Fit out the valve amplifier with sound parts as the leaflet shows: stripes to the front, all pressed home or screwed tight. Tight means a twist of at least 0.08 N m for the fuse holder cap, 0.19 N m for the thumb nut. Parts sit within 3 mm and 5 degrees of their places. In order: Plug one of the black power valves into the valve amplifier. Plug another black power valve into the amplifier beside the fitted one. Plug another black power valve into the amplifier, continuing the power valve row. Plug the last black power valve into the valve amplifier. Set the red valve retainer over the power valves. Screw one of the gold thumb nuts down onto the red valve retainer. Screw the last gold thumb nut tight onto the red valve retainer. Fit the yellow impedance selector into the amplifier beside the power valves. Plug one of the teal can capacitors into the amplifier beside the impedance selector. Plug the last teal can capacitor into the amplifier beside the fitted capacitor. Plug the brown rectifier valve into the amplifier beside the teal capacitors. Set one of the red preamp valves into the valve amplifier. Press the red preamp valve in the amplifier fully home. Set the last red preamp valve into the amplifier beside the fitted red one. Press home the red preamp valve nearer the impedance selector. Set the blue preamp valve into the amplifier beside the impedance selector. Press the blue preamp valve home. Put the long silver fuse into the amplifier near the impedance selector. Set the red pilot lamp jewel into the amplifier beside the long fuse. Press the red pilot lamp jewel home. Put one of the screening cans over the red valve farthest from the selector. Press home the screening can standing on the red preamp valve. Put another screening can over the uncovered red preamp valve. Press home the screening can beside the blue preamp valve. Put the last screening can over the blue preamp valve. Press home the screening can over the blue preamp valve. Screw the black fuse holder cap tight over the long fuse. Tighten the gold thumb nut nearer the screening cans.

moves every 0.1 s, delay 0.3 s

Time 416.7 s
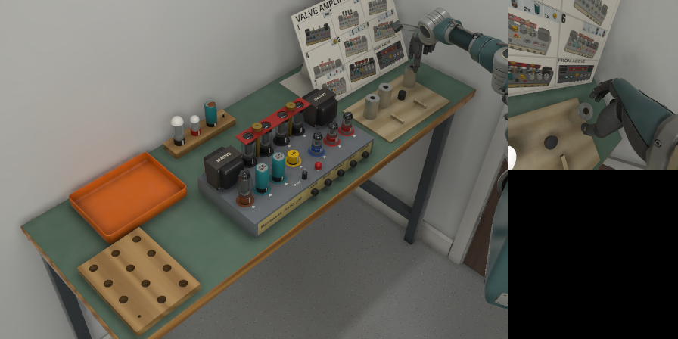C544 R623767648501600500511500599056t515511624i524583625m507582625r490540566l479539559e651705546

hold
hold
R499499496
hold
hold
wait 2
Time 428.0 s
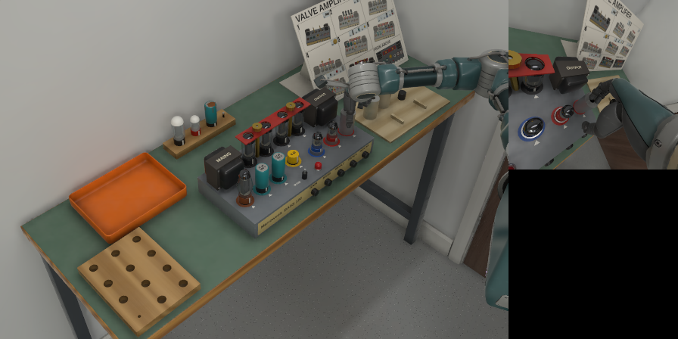C544 R561755567499600503512497599049t515515624i524579625m506578624r490540566l479539559e642708547

Rm500503502
Ri500501501
hold
R500516498t500497500i501504501m500507503
R500511498i501506501m500509503
R500506498i501507501m500510503
R501501498i501507501m500511503
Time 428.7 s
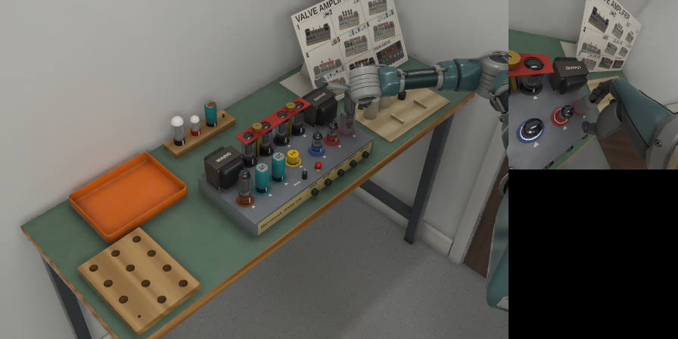C544 R562756568499600505512495599048t515515624i523578625m506577624r490540566l479539559e642708547

R501495500i501507501m500511502
R503486503498498500500
R506478506499495500500i499498500m500503500
R511476512499490500500m500496499
R515481519499486500500i499497499m500494498
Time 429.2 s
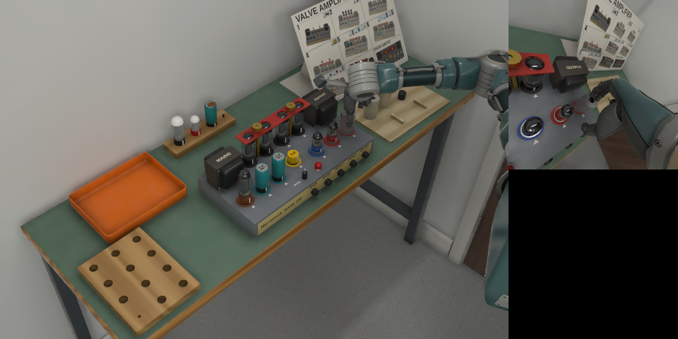C544 R562754568501600502511498599060t515512624i524586626m506587627r490540566l479539559e642708547

R517488524500484500500m500495499
R518493526500483501500
R518496526500483501500
R519498526501483500500
R518501526501482500500
